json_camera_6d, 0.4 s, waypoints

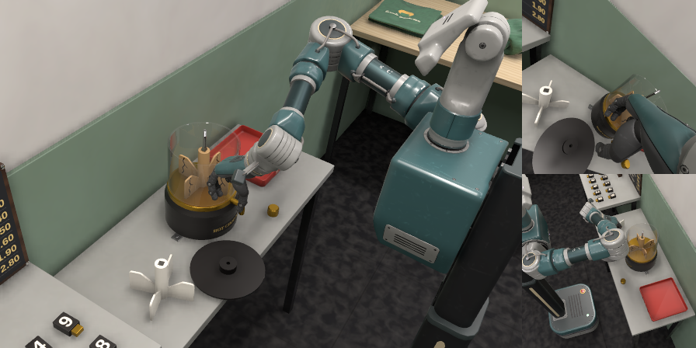R -74 59 1226, -9 77 63, -79 -44 42, 50, tips 15 14 124, 24 79 125, 6 79 126, -10 41 64, -22 39 59. Base. Camera 1054, 10 -77 -64
{"arm": {"position": [-0.074, 0.059, 1.226], "rotation": [-0.602, 0.463, -0.651, -0.793, -0.441, 0.420], "gripper": 0.050, "thumb": [0.015, 0.014, 0.124], "index": [0.024, 0.079, 0.125], "middle": [0.006, 0.079, 0.126], "ring": [-0.010, 0.041, 0.064], "little": [-0.022, 0.039, 0.059]}, "base": [0.000, 0.000, 0.000]}

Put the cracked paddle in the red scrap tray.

{"arm": {"position": [-0.097, -0.059, 1.226], "rotation": [-0.608, 0.459, -0.648, -0.788, -0.443, 0.427], "gripper": 0.051, "thumb": [0.015, 0.013, 0.124], "index": [0.024, 0.079, 0.125], "middle": [0.006, 0.079, 0.126], "ring": [-0.010, 0.041, 0.065], "little": [-0.021, 0.039, 0.059]}, "base": [0.000, 0.000, 0.000]}
